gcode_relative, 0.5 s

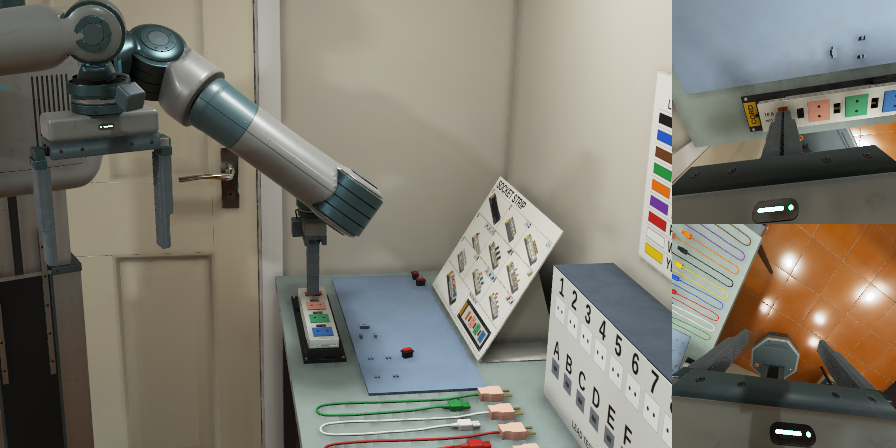R 626 -14 434, 0 0 -100, 0 -100 0, 128. L 15 596 59, 0 0 -100, 92 -39 0, 3. Base. Camera 1716 -318 803, -83 47 -30, 49 87 1

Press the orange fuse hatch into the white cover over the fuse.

T1 G91 G1 X0.0 Y-0.6 Z0.1
T2 G91 G1 X0.0 Y-0.2 Z-13.7 A0.0 B0.0 C0.0 S0.0
